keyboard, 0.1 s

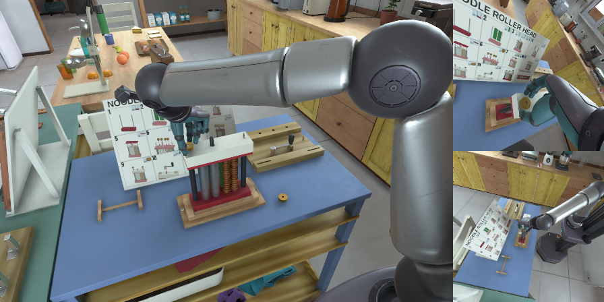R -107 400 547, 0 100 -1, 28 1 96, 36, tips 15 21 124, 24 71 125, 7 72 125, -10 42 59, -22 41 52. Base. Camera 645, -2 61 79, 100 3 0

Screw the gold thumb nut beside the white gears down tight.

> q10 z2 ring -1 1 3 little 1 -1 4
